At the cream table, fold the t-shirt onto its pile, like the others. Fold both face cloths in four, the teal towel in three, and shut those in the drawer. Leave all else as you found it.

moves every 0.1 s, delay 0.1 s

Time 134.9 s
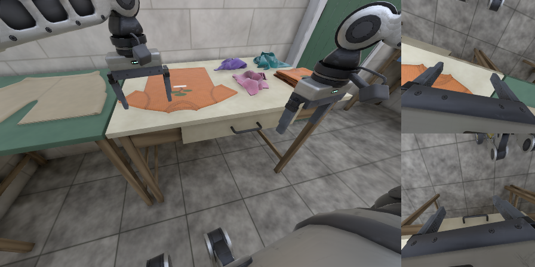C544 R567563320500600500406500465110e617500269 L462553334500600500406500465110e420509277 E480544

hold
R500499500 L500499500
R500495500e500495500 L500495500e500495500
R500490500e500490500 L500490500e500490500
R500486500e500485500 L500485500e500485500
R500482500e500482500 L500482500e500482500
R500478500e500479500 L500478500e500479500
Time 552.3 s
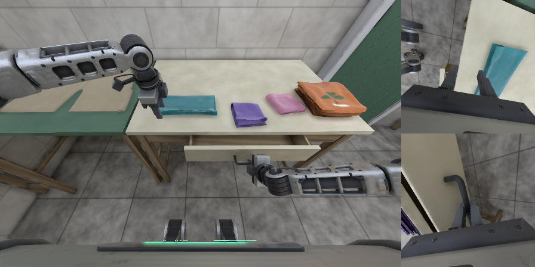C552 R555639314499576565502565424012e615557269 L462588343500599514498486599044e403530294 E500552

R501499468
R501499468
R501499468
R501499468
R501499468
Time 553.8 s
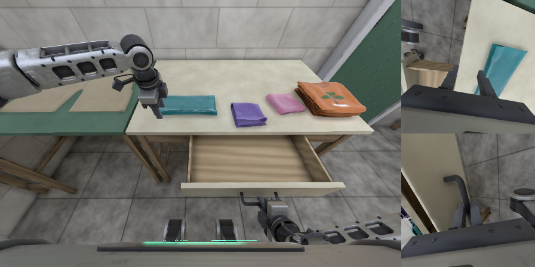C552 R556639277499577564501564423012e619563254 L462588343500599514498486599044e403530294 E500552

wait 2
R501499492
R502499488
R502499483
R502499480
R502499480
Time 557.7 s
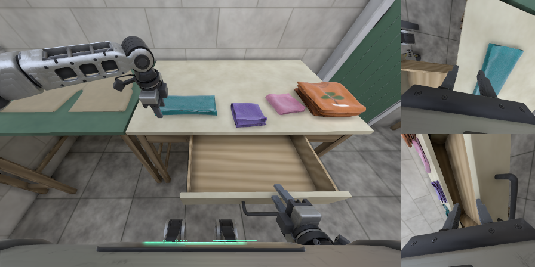C552 R562613284498550586501586450040e626552246 L462588346499599517499483599044e404531295 E500552

R497495546501500500500 L499501505
R494497549497500500500 L499502506
R490496549495500500500 L499502507
R486493546493500500500 L499502507
R480490542490500500500 L499502508
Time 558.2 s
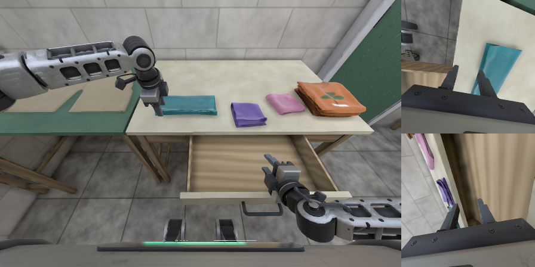C552 R557611309499554584501584446043e624552255 L461589349499599517499483599044e405531295 E500552

R474488540488500500500 L500503508
R470487538488500500500e479500545 L500503509
R469487537488500500500 L499503510
R468487535486500500500 L499503510
R467487534484500500500 L499504510
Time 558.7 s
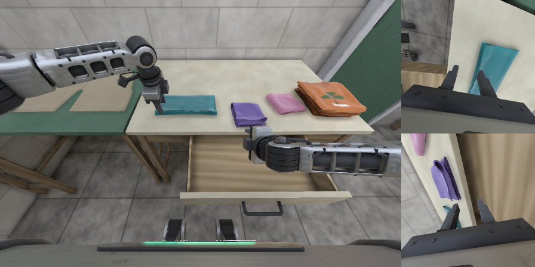C552 R542603330499572570502570428043e612551278 L461591354499599517499483599044e408532297 E500552

R465487533484500500500 L499505510
R465488532484501500500 L498505510
R464490532483500500500 L498506511
R465492532484500500500 L498507512
R466497533485500500500 L498509513
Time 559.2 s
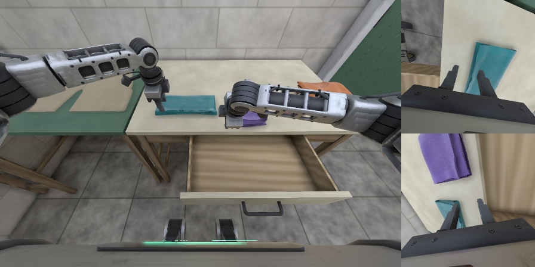C552 R522597348500589545502545411043e590546297 L460594360499599517499483599044e411534299 E500552

R468502535485501500500 L499511513
R472507534487501500500 L499513513
R476511531489500500500 L498514514
R480512528490500500500 L499514512
R483511524492501500500 L499512510
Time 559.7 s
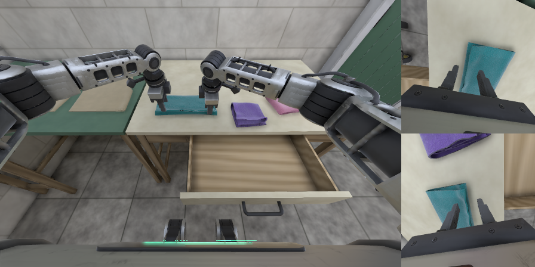C552 R507601365500598522502522402043e562545306 L460601367500599517499483599044e416538301 E500552

R489509516495501500500 L499508507
hold
L500501501
R502501501
L500500500
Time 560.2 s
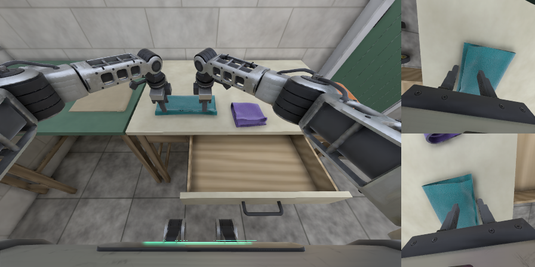C552 R504603369500598517501517402043e552544306 L459603369500599517499483599044e418539301 E500552

hold
hold
R501508502 L500507501e502499501
R501515504 L500515502
R501519504500500501500 L500518502501500500500
R500517504 L500517502
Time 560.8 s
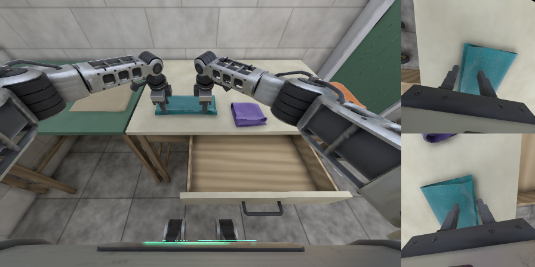C552 R504607370500598518501518402043e550546305 L459607369500599517499483599044e419540302 E500552

R500511502 L500510501
hold
L500500500
hold
hold
R500501501 L500502500
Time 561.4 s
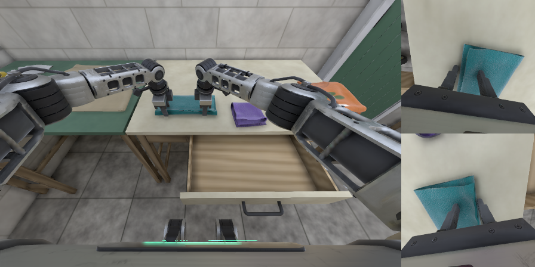C552 R504611371499598518501518402043e549548305 L459610370499598518499482598044e420541302 E500552

R500503501 L500503500
R500504500 L500504501
R500504500 L500503501
R500504501 L500503501
R500504501 L500504501
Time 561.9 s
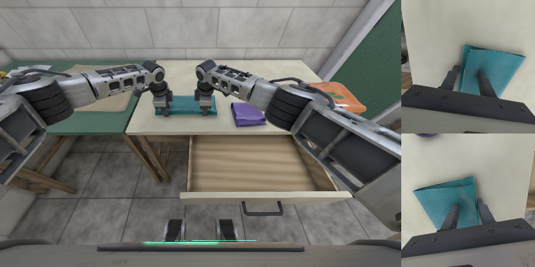C552 R504612371499598518501518402043e548548305 L459612370500598518499482598044e420542302 E500552

R500505501 L500505501
hold
L499504501
R500504501499500500495 L499504501499500500495
hold
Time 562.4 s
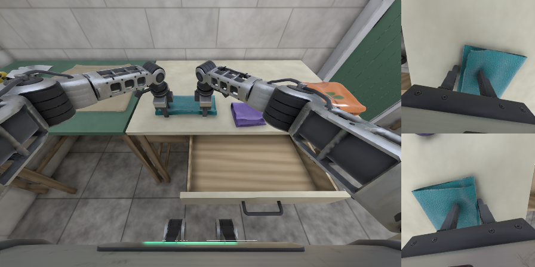C552 R504613372499598518501518402043e547548305 L459613371500598518499482598044e421543302 E500552

L499505501
R500504500
R500505500
hold
R500505500
hold
L499506500
hold
R500506500 L499505500499500500497
L499505500499500500490
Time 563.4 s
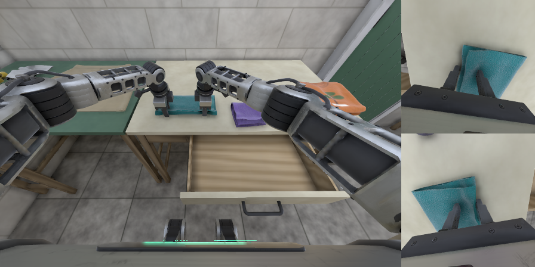C552 R504613372499598518501518402038e547548305 L459613371500598518499482598039e421543302 E500552

R500505500 L499506500500500500490
L499506499499500500508
hold
hold
R500505500500500500494 L500506499499499501493
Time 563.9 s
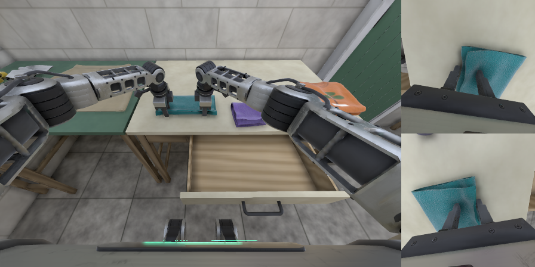C552 R504613372499598518501518402038e547548305 L459613371500598518500482598038e421543302 E500552

hold
R500505500500500500490 L500506499500500500490
R501505500501500500500
R501506500502500500493 L499506499501500500491
R501505500502500500500 L499506499502500500500
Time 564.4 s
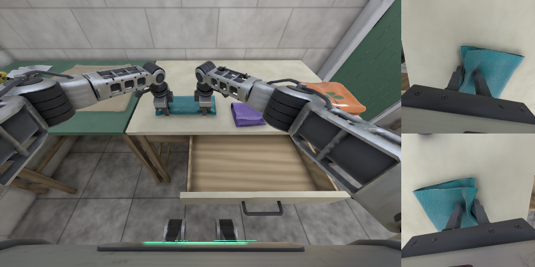C552 R504613372499598520501520402024e549549305 L460613371500598520499480598023e420543302 E500552

R501505500502500500490 L498507500503500500493
R501506501503500500500 L498506499502500500500
R502507501503500499491 L498506500502500501490
R502506501504501499491 L498506500504500501490
R503507501505501500494 L498508500506500501493
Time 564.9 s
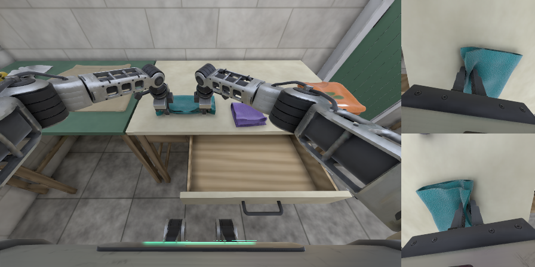C552 R504613372499596526501526404013e553550305 L460612371500596527500473596014e417543301 E500552

R503506501504500500494 L497507500504499500493
R503507501502500499494 L497507499500499500494
R503507501500501499495 L497508499499500501495
R503507501499501499495 L497508499499500501495
hold
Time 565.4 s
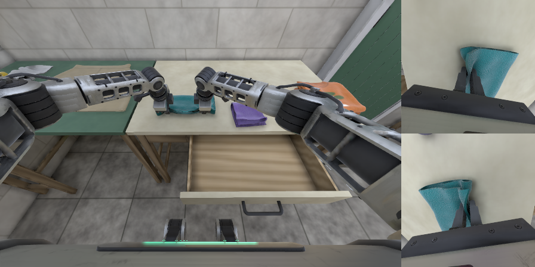C552 R504612372498595532500532405010e556551305 L460612371500595533500467595010e415543300 E500552

hold
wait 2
R503502501 L497504500
R503497501500500498500 L497499500499499501500
R503490502501500498500 L497492501500499501500
R503483503503500499500 L498485502501499501500
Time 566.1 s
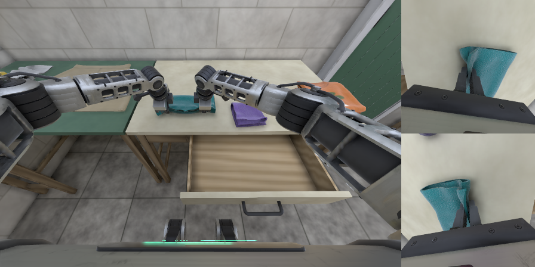C552 R504610372500595532501532405008e557549305 L460610371499594533499467594008e414542299 E500552

R501477504504500500500 L499480504503499501500
R500477505505500500500 L500478505505500500500
R500482505504500499500 L499481505504500500500
R500487504503500499500 L500486504503500500500
R500493502502500500500 L500493502
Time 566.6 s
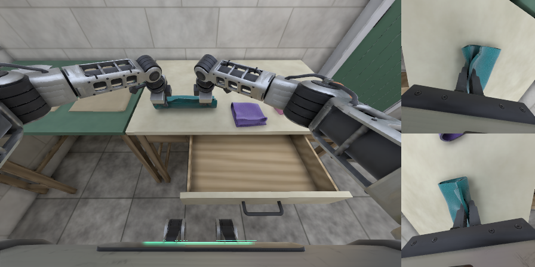C552 R504600374500592539501539408007e559545306 L459600373499593538499462593007e412538299 E500552

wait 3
R500500500
hold
hold
R500494502500500500500 L500494503
R500487505 L499487506
